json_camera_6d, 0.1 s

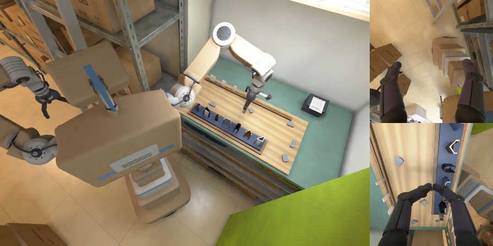R 345 -93 972, 0 53 84, -58 69 -44, 0, tips 0 -6 145, 0 8 146. L -626 -61 890, 0 53 85, 89 -39 24, 126, tips 0 75 146, 0 -74 147. Base. Camera 979, 0 -53 -85
{"right": {"position": [0.345, -0.093, 0.972], "rotation": [0.813, 0.493, -0.309, -0.582, 0.686, -0.437], "gripper": 0.000, "thumb": [0.000, -0.006, 0.145], "index": [0.000, 0.008, 0.146]}, "left": {"position": [-0.626, -0.061, 0.890], "rotation": [-0.454, -0.756, 0.471, 0.891, -0.387, 0.239], "gripper": 0.126, "thumb": [0.000, 0.075, 0.146], "index": [0.000, -0.074, 0.147]}, "base": [0.000, 0.000, 0.000]}

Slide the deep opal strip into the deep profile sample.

{"right": {"position": [0.322, -0.052, 0.949], "rotation": [0.815, 0.494, -0.304, -0.579, 0.678, -0.452], "gripper": 0.000, "thumb": [0.000, 0.008, 0.138], "index": [0.000, -0.013, 0.135]}, "left": {"position": [-0.626, -0.061, 0.891], "rotation": [-0.455, -0.757, 0.470, 0.891, -0.386, 0.239], "gripper": 0.126, "thumb": [0.000, 0.075, 0.146], "index": [0.000, -0.074, 0.147]}, "base": [0.000, 0.000, 0.000]}
